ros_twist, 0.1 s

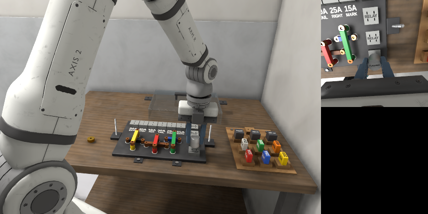R 487 -137 63, 0 0 -100, 36 -93 0, 29. Base. Camera -94 -317 458, 80 42 -43, 47 -88 1

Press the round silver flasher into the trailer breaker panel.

twist: {linear: {x: -0.002, y: -0.003, z: -0.008}, angular: {x: 0.00, y: 0.00, z: 0.00}}
gripper: {position: 0.000}
cmd_vel: {linear: {x: 0.000, y: 0.000}, angular: {z: 0.00}}
